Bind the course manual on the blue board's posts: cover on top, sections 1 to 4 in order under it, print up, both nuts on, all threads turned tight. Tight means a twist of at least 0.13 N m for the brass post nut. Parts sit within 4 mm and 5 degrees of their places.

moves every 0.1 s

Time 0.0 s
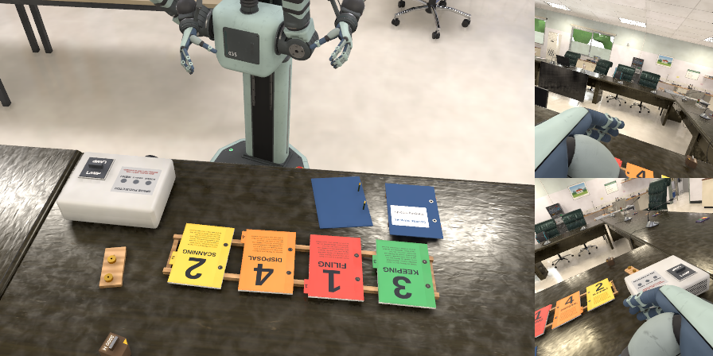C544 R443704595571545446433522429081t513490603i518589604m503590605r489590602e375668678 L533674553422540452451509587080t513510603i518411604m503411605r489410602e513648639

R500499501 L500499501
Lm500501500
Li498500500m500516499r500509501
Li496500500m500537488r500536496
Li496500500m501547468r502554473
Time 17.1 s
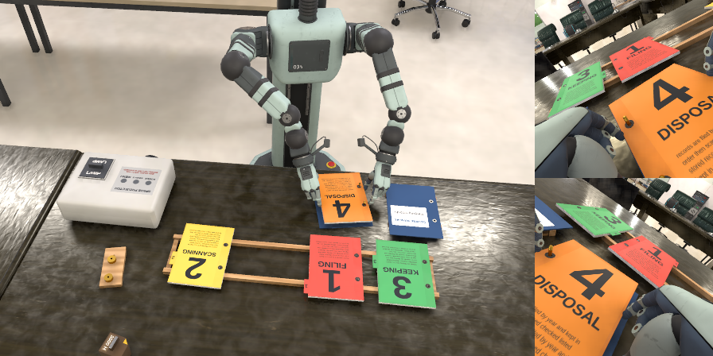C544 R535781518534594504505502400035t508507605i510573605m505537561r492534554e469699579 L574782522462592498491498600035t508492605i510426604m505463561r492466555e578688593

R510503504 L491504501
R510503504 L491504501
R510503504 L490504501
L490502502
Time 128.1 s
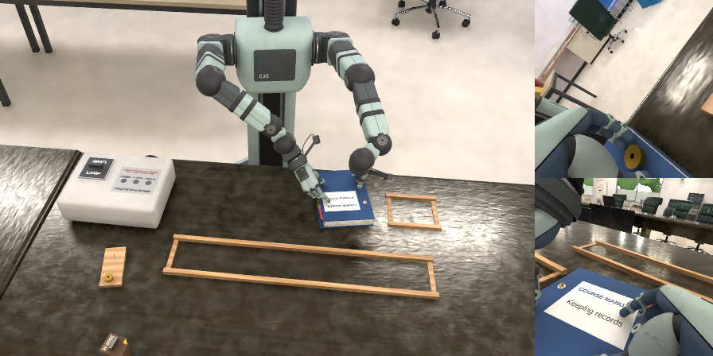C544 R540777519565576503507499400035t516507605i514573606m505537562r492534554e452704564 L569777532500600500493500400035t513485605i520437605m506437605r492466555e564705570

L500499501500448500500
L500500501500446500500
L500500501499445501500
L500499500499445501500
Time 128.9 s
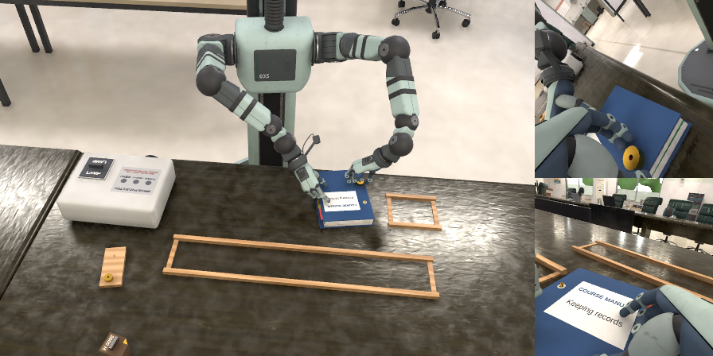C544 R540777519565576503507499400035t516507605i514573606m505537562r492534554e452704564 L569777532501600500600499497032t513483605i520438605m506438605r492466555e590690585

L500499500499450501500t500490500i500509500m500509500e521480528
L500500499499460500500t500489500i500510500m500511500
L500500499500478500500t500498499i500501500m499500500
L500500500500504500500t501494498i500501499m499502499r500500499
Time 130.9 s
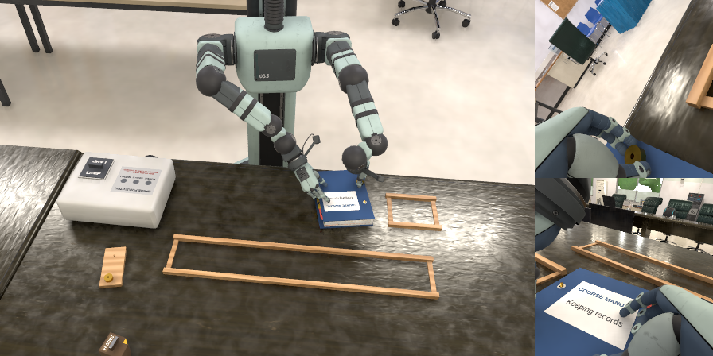C544 R540777519565576503506499400035t516507605i514573606m505537562r492534554e452704564 L569777532500600500462500407020t516478605i519445605m505445605r492466549e559705569

Lt498503499i500496499m500495500
Lt497508499i500491499m500493500r500500503
Lt497508500i501492500r500500504
Lt498505501r500500505
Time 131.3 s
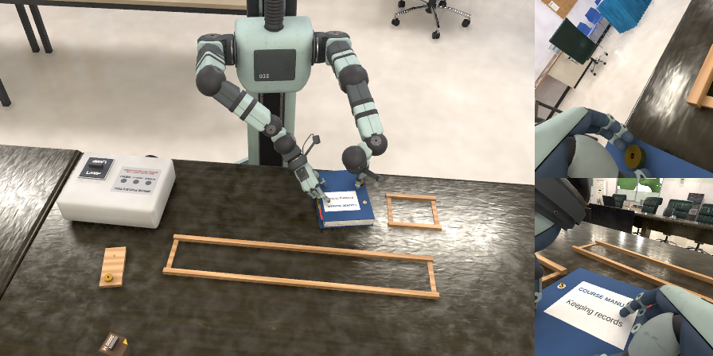C544 R540777519565576503506499400035t516507605i514573606m505537562r492534554e452704564 L569777532500600500462500407034t513485604i519437605m505438605r492466552e559705569

Lt499501501m500499501
Lr500500502
L500501501500498500500r500500501
L500501501500488500500r500500501
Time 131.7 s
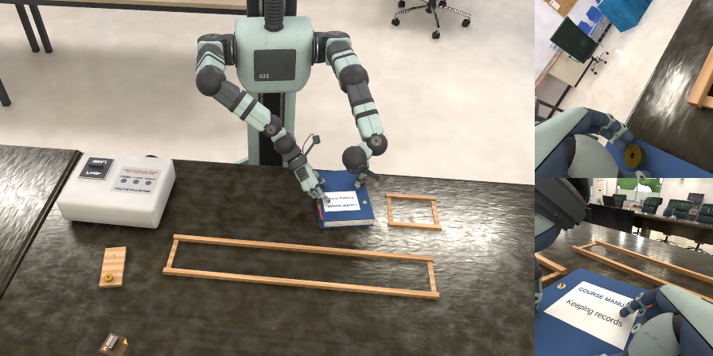C544 R540777519565576503506499400035t516507605i514573606m505537562r492534554e452704564 L569777532500600500465500406035t513485605i520436605m505437606r492466555e559706569

L500500501500476500500
L501499501499463501500
L501500501499455501500
L500500501500451500500
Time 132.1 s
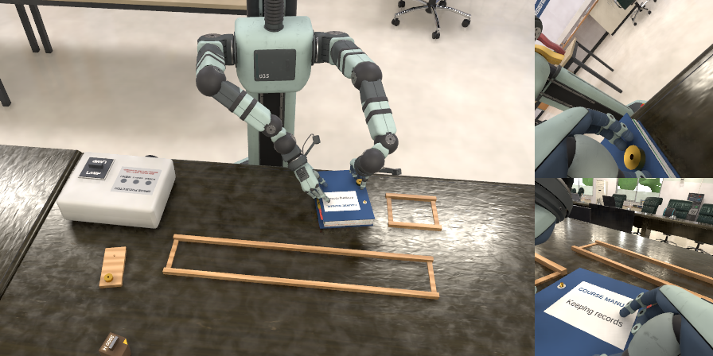C544 R540777519565576503506499400035t516507605i514573606m505537562r492534554e452704564 L569777532500600500521500402035t513485605i520436605m505437606r492466555e569704571

L500500501500450500500
L500499501500450500500
L500499501500450501500
L499499501499451501500
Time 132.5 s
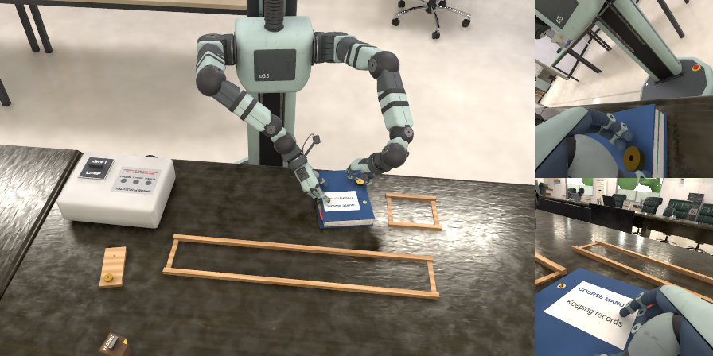C544 R540777519565576503506499400035t516507605i514573606m505537562r492534554e452704564 L569777532500600500582500442035t513485605i520436605m505437606r492466555e582698577

L500500500499451500500
L500500500500450500500
L500499500500451501500e524479527
L500499500499451500500
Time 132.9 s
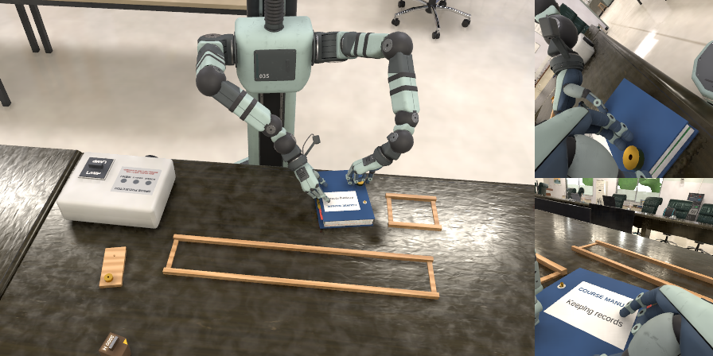C544 R540777519565576503506499400035t516507605i514573606m505537562r492534554e452704564 L569777532500600501599500512035t513485605i520436605m505437606r492466555e592688588

L500499500499453500500
L500500500499461500500
L499500500499471500500
L499500499500484500500
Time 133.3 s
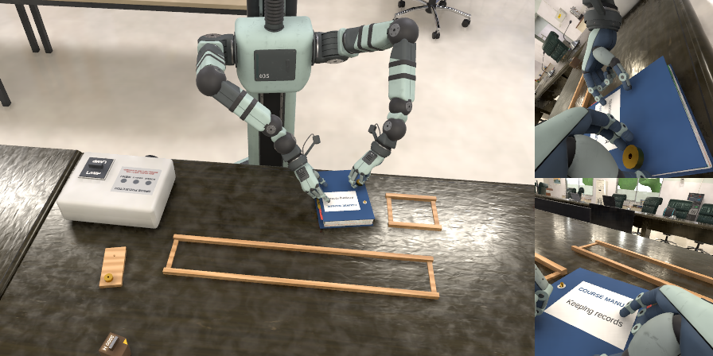C544 R540777519565576503506499400035t516507605i514573606m505537562r492534554e452704564 L569777532500600500580500560035t513485605i520436605m505437606r492466555e597682597

L500499499500495500500
hold
L500500500
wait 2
L499500500
hold
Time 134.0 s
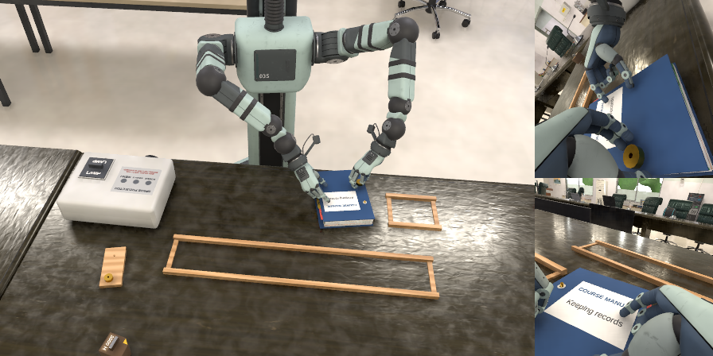C544 R540777519565576503506499400035t516507605i514573606m505537562r492534554e452704564 L569777532500600500579500561035t513485605i520436605m505437606r492466555e597681597

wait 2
L498500499
L498500499500501500500t500497500i500502500m500502500
Lt500494500i500505500m500506500
Lt500491500i500508500m500509500
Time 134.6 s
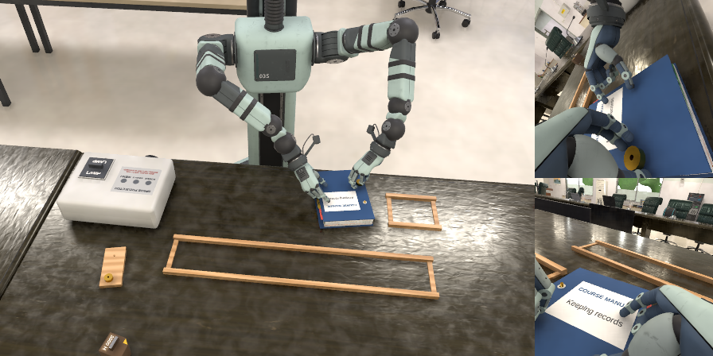C544 R540777519565576503506499400035t516507605i514573606m505537562r492534554e452704564 L569777532500600500580500560031t513482605i520438605m505439606r492466555e597682596

Lt500489500i500510500m500511500
Lt500495500i500508500m500506500
Lt500501499
Lt500493498i500501499m500504498
L499500500t501482495i499505498m500508496r500500498
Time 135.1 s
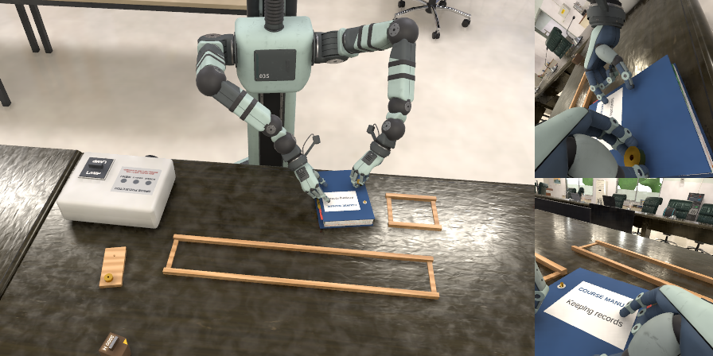C544 R540777519565576503506499400035t516507605i514573606m505537562r492534554e452704564 L569777532500600500580500560018t513478605i520448605m505447606r492466555e597682596

Lt502474492i498509497m500512495
Lt502473490i498510497m499513495r500500497
L499499500500502500500m499513494
L499499500500513500500r500500498
L499500500500526500500r500500498
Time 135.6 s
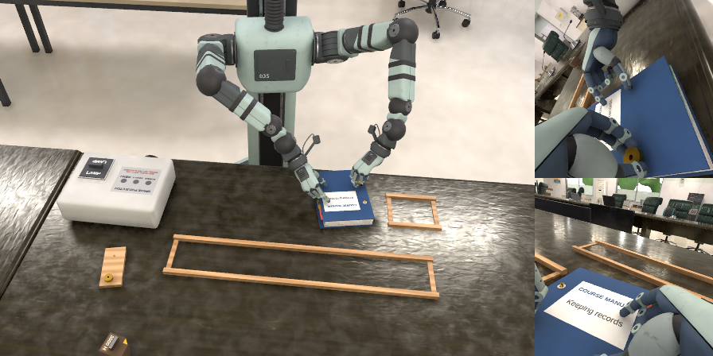C544 R540777519565576503506499400035t516507605i514573606m505537562r492534554e452704564 L569777532500600500584500554015t514475605i519448605m505448606r492466552e596682596

L499500500500539500500i499510496r500500498
L498500500500549500500
L498500500500554499500t498475490r500500498
L498500500500553499500
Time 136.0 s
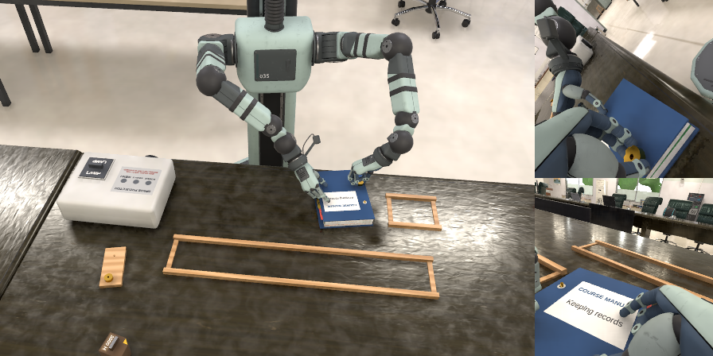C544 R540777519565576503506499400035t516507605i514573606m505537562r492534554e452704564 L569777532500600500600500491014t517476605i520448605m504449605r492466550e590690586

L499500501501544500500
L499499501501533500500t495475490m500510495r500499498
L498499501500528500500
L498500500500527500500t492475490
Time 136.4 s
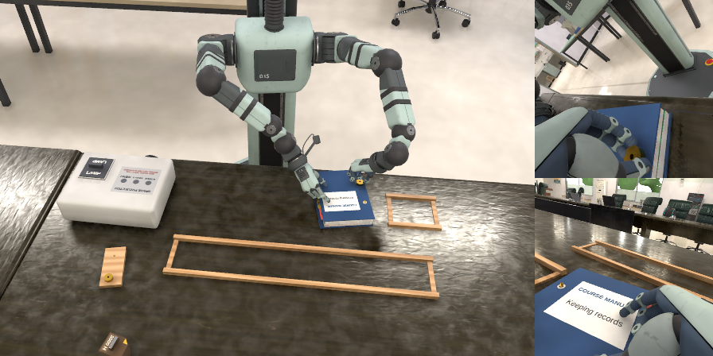C544 R540777519565576503506499400035t516507605i514573606m505537562r492534554e452704564 L569777532500600500580500440014t518475605i520448605m504450605r492465548e583698578

L498500500500527500500
L498499500500527500500t491475490r500499499
L498500500500526500500
L498500501500525499500e483506493
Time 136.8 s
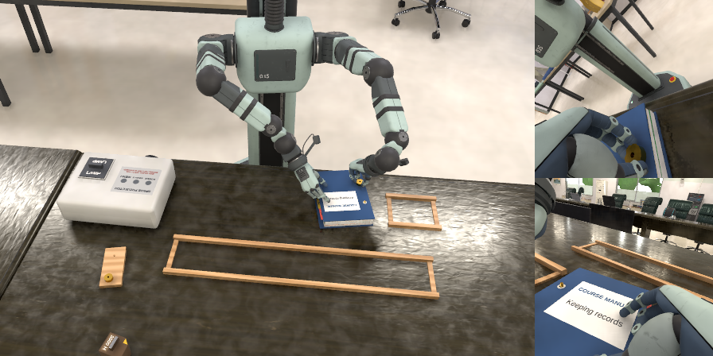C544 R540777519565576503506499400035t516507605i514573606m505537562r492534554e452704564 L569777531500600500552500414014t513475605i520446605m504450605r492464547e577703574

L499500502500516499500
hold
hold
L499499501500506500500
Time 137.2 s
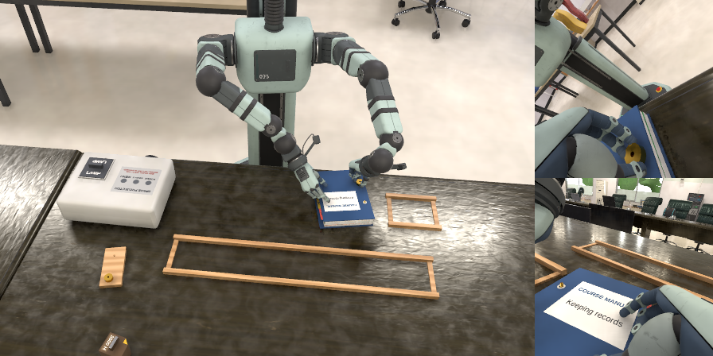C544 R540777519565576503506499400035t516507605i514573606m505537562r492534554e452704564 L569777531500600500539500408014t513475605i520446605m504450605r492464546e574703573

L499499501500513500500
L499500501500520500500t497476490i498513495m501509496
L500500501500524500500
L500499501500522500500
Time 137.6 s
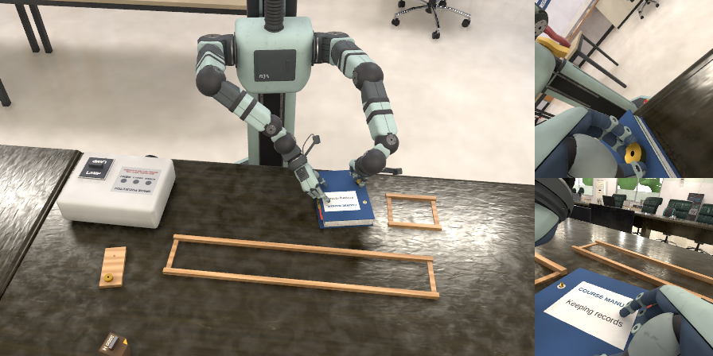C544 R540777519565576503506499400035t516507605i514573606m505537562r492534554e452704564 L569777531500600500514500401014t513475604i521446605m505450605r492464546e569705571

L500499501500516499500
L502499501500509499500t505481493i497515495m499507497
L502499500t511485495i497512497m499508496
hold
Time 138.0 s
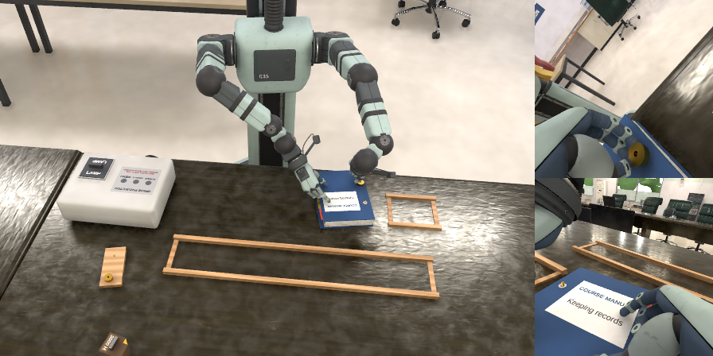C544 R540777519565576503507499400036t516507605i515574606m505537562r492534554e452704564 L568777532500600500497500400000t503463600i521448605m505454603r492464546e566705570

hold
Lt510490497m499506498
Lt510492498i498511497m499505498
L500500500500500500500t510495500i498509498m500504499
hold
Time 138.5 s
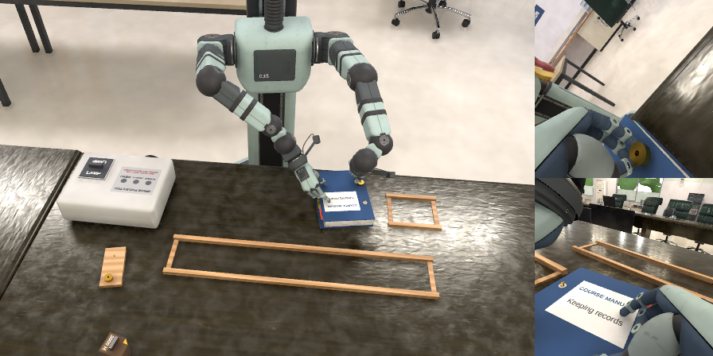C544 R540777519565576503507499400036t516507605i515574606m505537562r492534554e452704564 L568777532500600500496500400001t505464602i521447606m505455604r492464546e566705570

Lt509493498i498510497
L502501500i498511497m500505498
hold
Lt508493498i499510497m499504498r500500501
L503500499t508501501i499503499m500497500r500501503
L504500499499498500500t507513503i500494499m500487501r500502507
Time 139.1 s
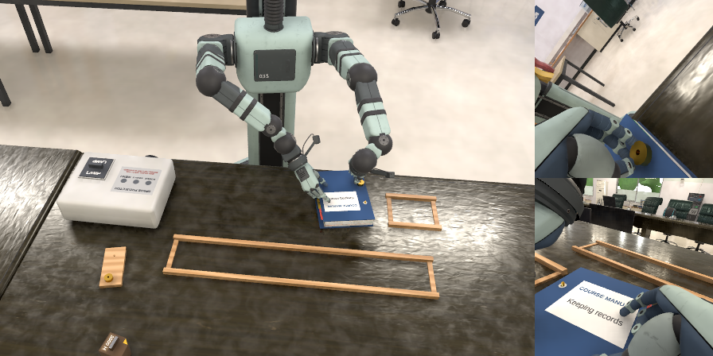C544 R540777519565576503507499400036t516507605i515574606m505537562r492534554e452704564 L568777532500600500496500400002t506465602i520447606m505453605r492465548e566705570

Lt506519503i500490499m500482501r500501506
Lt508520502i500490499r500501505
Lt507514500r500500503
Lt502505500i500498500
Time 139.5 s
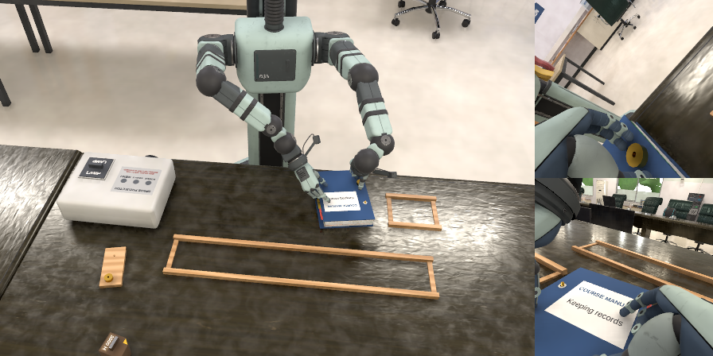C544 R540777519565576503507499400036t516506605i515573606m505537562r492534554e452704564 L569777532500600500498500400037t514486604i520436605m505437606r492466555e566705570

Lt499500500
Lt499498500
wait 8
L500499501
hold
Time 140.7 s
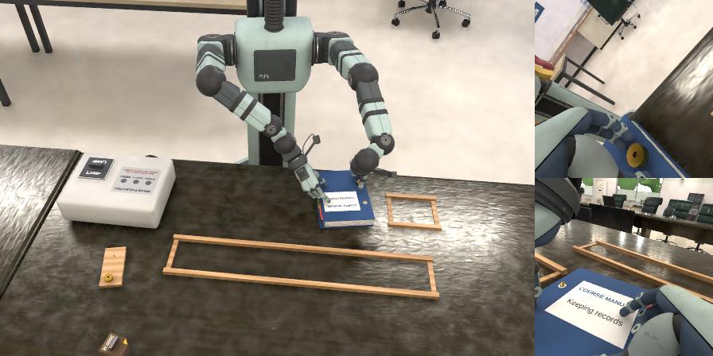C544 R540777519565576503507499400036t516506605i515573606m505537562r492534554e452704564 L569777532500600500498500400036t513485604i520437605m505437606r492466555e566705570

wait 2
L501501501
L502501501500498500500
L502500500500487500500
L501500500500475500500
